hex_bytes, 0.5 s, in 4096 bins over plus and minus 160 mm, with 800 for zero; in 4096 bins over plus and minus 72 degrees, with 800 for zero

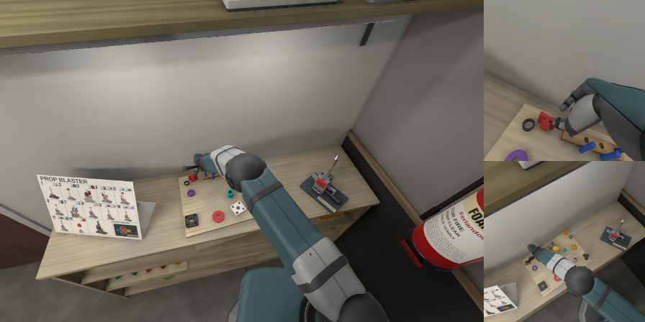R -231 842 615, -34 94 -5, -14 0 99, 8, tips 15 30 124, 16 63 125, 6 43 75. Base. Head 11 51. Camera 927, 0 78 63, 100 0 0

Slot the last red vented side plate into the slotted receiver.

78F7FE9488067F17F5E81800800800800800800800800800800800800800800
